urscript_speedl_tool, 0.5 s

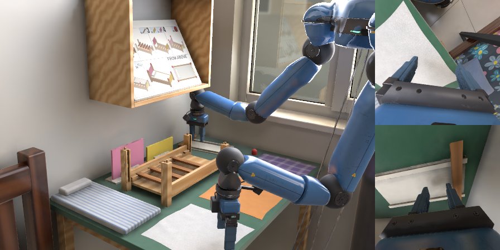R 63 615 1796, 3 100 9, -89 -1 45, 42. L 122 613 953, 0 100 0, 10 0 -99, 94. Base. Camera 1399, 1 29 96, 100 -2 0

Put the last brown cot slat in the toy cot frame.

speedl(in_tool([0.006, 0.090, 0.033, 0.04, -0.01, 0.00]), a=5) # right
rq_move(140) # right
speedl(in_tool([0.000, 0.000, 0.000, 0.00, 0.00, 0.00]), a=5) # left
rq_move(0) # left
set_base([0.000, 0.000, 0.000])
